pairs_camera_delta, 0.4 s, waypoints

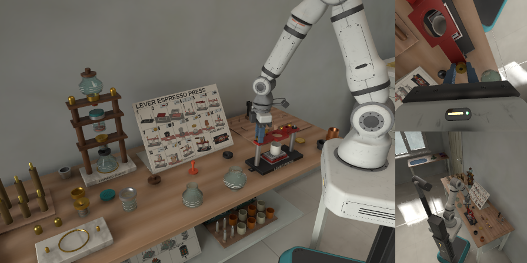R 247 25 1158, 2 88 47, 12 46 -88, 25. Base. Camera 717, -2 -88 -47

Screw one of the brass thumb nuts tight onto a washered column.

position x=+0 y=+0 z=+0 rotation rx=+0.0 ry=+0.4 rz=+0.2 grip=+12
